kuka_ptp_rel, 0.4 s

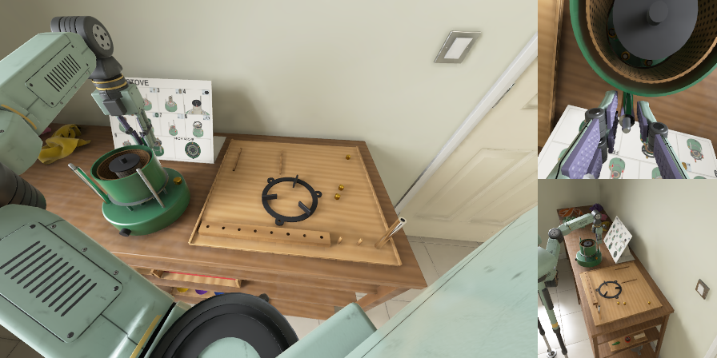R joints -43 114 87 66 68 102 -7, 818 68 184, -1 -1 -100, 33 94 -1, 23. Torso joints 605. Base. Head -28 46. Camera 227 -38 506, 61 -33 -72, -47 -88 0

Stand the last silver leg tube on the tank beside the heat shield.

PTP_REL {A1 4.54, A2 6.01, A3 -1.89, A4 -10.57, A5 -2.08, A6 8.49, A7 4.28}
